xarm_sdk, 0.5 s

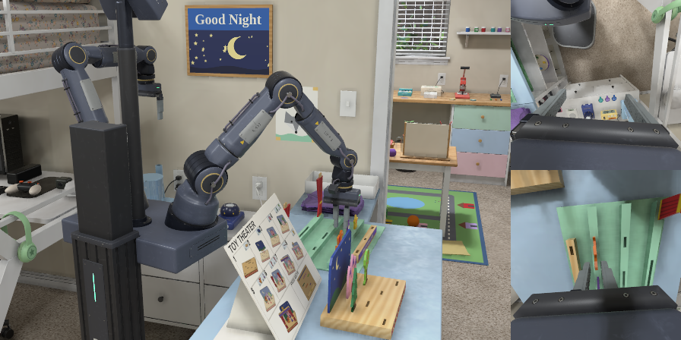R 374 -511 116, 0 0 -100, -14 99 0, 20. L 351 274 411, 0 0 -100, 0 100 0, 110. Base. Camera -1258 -1175 789, 82 50 -27, 52 -86 0
right.set_servo_cartesian([374.1, -511.1, 116.0, 179.7, -0.1, -172.1])
right.set_gripper_position(155)
left.set_servo_cartesian([351.2, 273.6, 410.6, 180.0, -0.1, -180.0])
left.set_gripper_position(850)
base.move(0.0, 0.0, 0.0)

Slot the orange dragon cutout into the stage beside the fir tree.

right.set_servo_cartesian([373.8, -511.6, 76.6, 179.7, -0.1, -172.1])
left.set_servo_cartesian([351.1, 273.6, 410.6, 180.0, -0.1, -180.0])
